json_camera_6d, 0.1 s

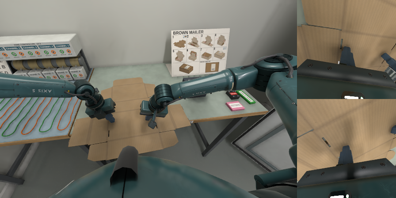R -4 93 562, -27 52 81, -96 -15 -22, 0. L -179 102 556, 25 65 72, 96 -27 -9, 0. Base. Head -9 46. Camera 1334, 0 -70 -71
{"right": {"position": [-0.004, 0.093, 0.562], "rotation": [-0.006, 0.843, -0.538, -0.963, -0.150, -0.225], "gripper": 0.000}, "left": {"position": [-0.179, 0.102, 0.556], "rotation": [-0.132, -0.712, 0.690, 0.958, -0.270, -0.094], "gripper": 0.000}, "base": [0.000, 0.000, 0.000], "head": [-0.148, 0.798]}

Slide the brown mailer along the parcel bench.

{"right": {"position": [0.001, 0.109, 0.565], "rotation": [0.000, 0.823, -0.569, -0.966, -0.146, -0.213], "gripper": 0.000}, "left": {"position": [-0.176, 0.104, 0.564], "rotation": [-0.136, -0.709, 0.692, 0.956, -0.276, -0.095], "gripper": 0.000}, "base": [0.000, 0.000, 0.000], "head": [-0.148, 0.797]}
